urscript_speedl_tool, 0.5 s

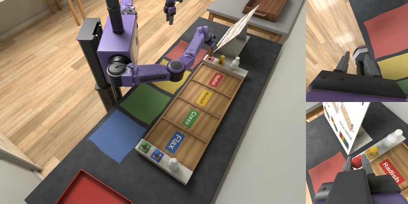R 393 827 1011, 57 75 35, 52 0 -85, 30. L 106 809 1289, 0 100 0, 35 0 -94, 44. Base. Camera 1800, -2 83 56, 100 3 0

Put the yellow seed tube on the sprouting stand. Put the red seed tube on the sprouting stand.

speedl(in_tool([-0.009, -0.005, 0.038, 0.00, 0.00, 0.00]), a=5) # right
rq_move(202) # right
speedl(in_tool([0.000, 0.000, 0.000, 0.00, 0.00, 0.00]), a=5) # left
rq_move(136) # left
set_base([0.000, 0.000, 0.000])
